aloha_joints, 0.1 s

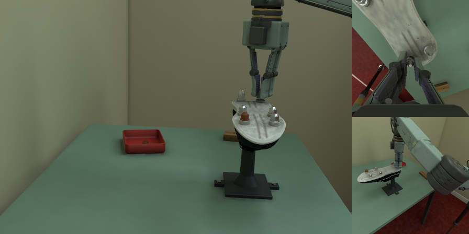R joints -69 108 71 100 68 105 105, 672 127 220, 0 0 -100, 63 -78 0, 13. Torso joints 618. Base. Camera 1123 998 399, -27 -93 -25, -96 28 3
[-1.213, 1.891, 1.233, 1.744, 1.187, 1.829, 1.829, 0.11, 0.618, 0.000, 0.000, 0.000]

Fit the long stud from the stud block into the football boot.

[-1.206, 1.879, 1.223, 1.742, 1.197, 1.841, 2.329, 0.00, 0.618, 0.000, 0.000, 0.000]
